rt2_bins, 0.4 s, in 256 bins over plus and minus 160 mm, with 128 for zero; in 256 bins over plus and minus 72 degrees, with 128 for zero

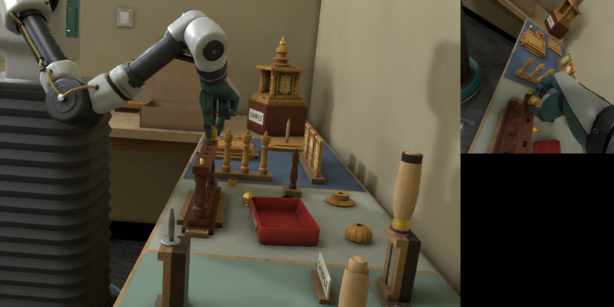R 499 -252 935, 0 0 -100, 24 97 0, 22, tips 15 28 125, 23 66 125, 5 64 125, -10 42 56, -22 42 51. Base. Camera 568 -1233 1117, -2 97 -23, 100 4 7

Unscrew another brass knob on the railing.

0 128 128 128 127 129 101 179 128 124 128 128 131 128 128 131 128 128 128 128 128 128 128 128 128 128
